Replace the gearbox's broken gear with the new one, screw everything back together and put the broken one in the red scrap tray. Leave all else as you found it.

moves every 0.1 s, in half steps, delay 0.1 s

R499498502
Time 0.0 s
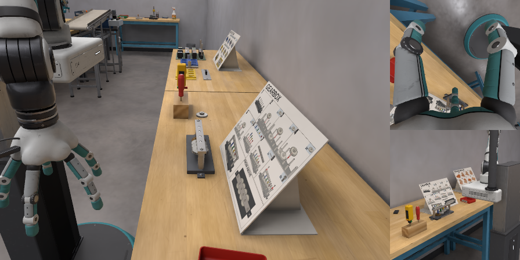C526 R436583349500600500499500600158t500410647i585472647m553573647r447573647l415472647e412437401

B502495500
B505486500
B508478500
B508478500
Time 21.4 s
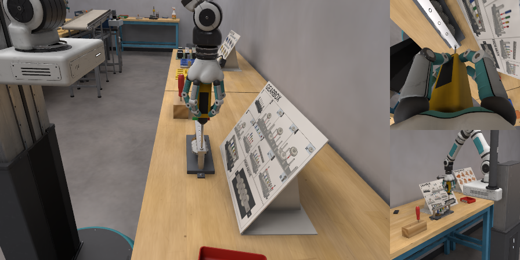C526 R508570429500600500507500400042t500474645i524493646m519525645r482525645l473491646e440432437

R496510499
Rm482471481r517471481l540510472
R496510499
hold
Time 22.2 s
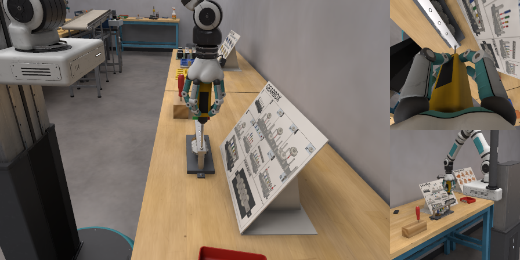C526 R508569429500600500507500400042t500474645i524493646m518525645r482525645l473491646e439432437

hold
R496508499
hold
hold
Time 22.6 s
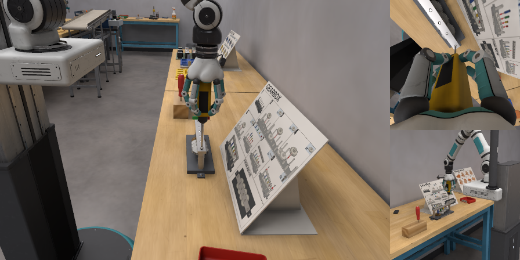C526 R508569429500600500507500400042t500474645i524493646m518525645r482525645l473491646e439432437

R496510499i461505474m483471481l540510471
hold
hold
hold
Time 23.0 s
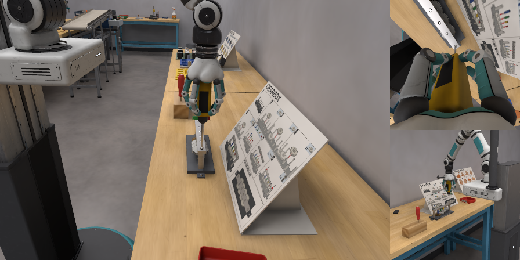C526 R508569429500600500507500400042t500474645i524493646m519525645r482525645l473491646e439432437

hold
R496508499
hold
Rt500528482i461504474r517472482
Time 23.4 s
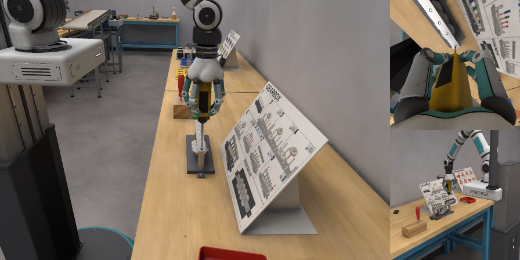C526 R508569429500600500507500400042t500474645i524493646m519525645r482525645l473491646e439431437

R496510499
hold
hold
hold
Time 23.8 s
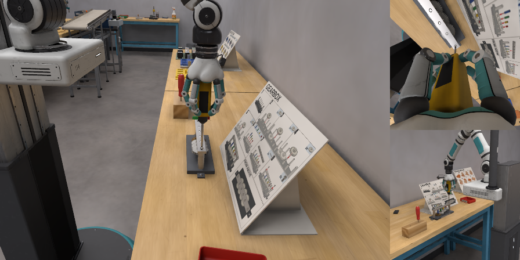C526 R508569429500600500507500400042t500474645i524492646m519525645r482525645l473491646e439431437

hold
hold
hold
R496508499
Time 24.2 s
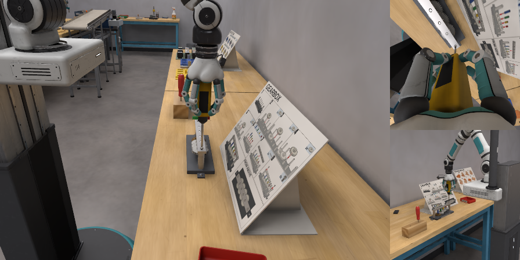C526 R508569429500600500507500400042t500474645i524492646m519525645r482525645l473491646e439432437

hold
hold
hold
R496492499m484471482r516472482
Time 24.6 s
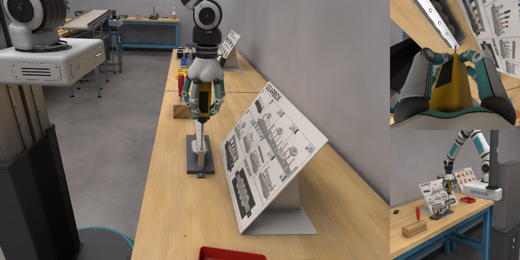C526 R508569429500600500507500400042t500474645i524492646m519525645r482525645l473491646e439431437

R496474502
R498454516
R496444537
R494456569500500503500
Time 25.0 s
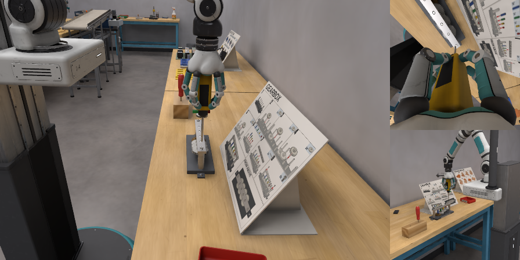C526 R508563432500600500507500400042t500474645i524492646m519524645r482525645l473491646e436429438

R495474596
R495486609502500501500
R494490610
R492492609
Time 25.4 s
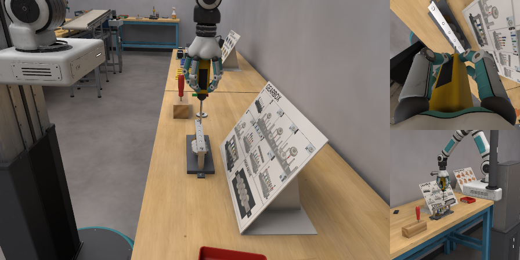C526 R507558453499600500507500400042t500474645i524492646m519524645r482525645l473491646e432427445

R492494609503500502500
R493508605m483472482r515472483l541509470
R496524592
R497540562
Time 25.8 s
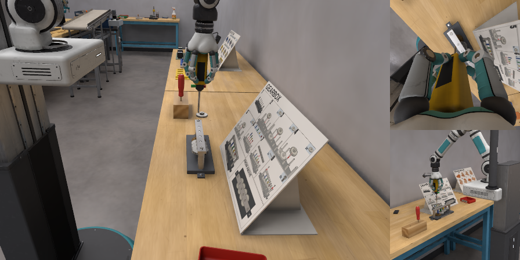C526 R505559476498600501507501400042t500474645i524492646m519524645r482525645l473491646e433428454

R498544529503500500500
R496528505
R497508498
hold
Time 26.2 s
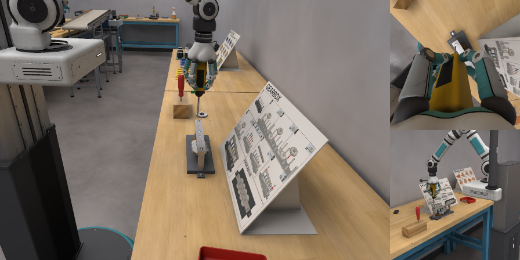C526 R505567483497600502507502400042t500474645i524492646m519524645r482525645l473491646e438432458

hold
hold
R501504498
R503512500
R503514500
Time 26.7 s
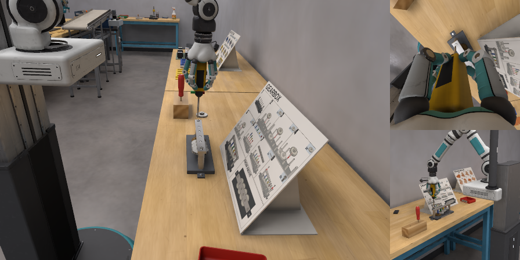C526 R505568483498600502507502400042t500474645i524492646m519524645r482525645l473491646e439433458

R500510497
R497506498
R497504498
R497502498i461503474m484473483r514473484
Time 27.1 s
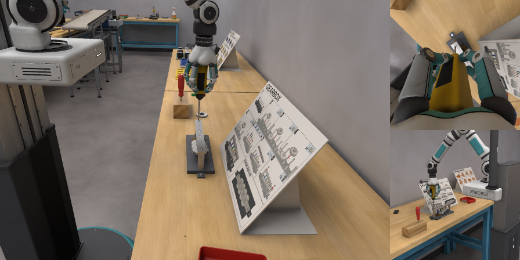C526 R506570483498600502507502400042t500474645i524492646m519524645r482525645l473491646e440434459

R497500498
hold
hold
hold
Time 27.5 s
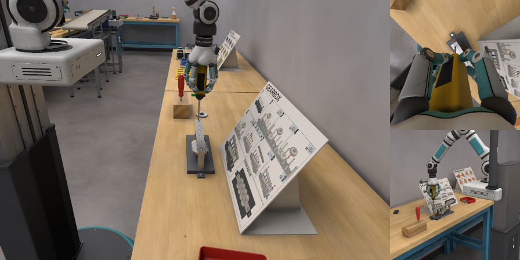C526 R506570483498600502507502400042t500474645i524492646m519524645r482525645l473491646e440434459

hold
R498502499
R498504499
R497506498
R497508498
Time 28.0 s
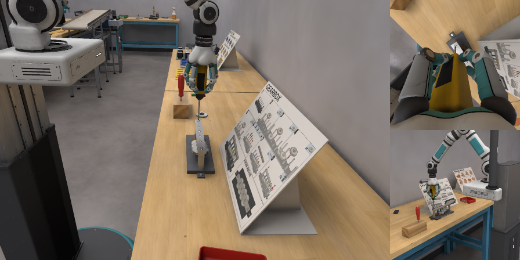C526 R506570483498600502507502400042t500474645i524492646m519524645r482525645l473491646e441434459

hold
hold
R497510498
hold
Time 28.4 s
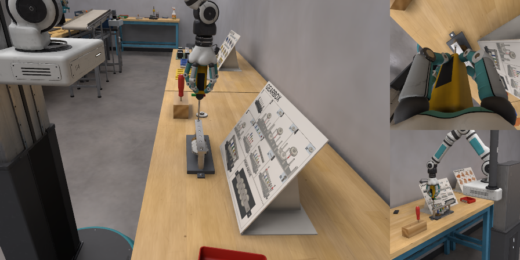C526 R506570483498600502507502400042t500474645i524492646m519524645r482525645l473491646e441434459

hold
R497508498
hold
hold
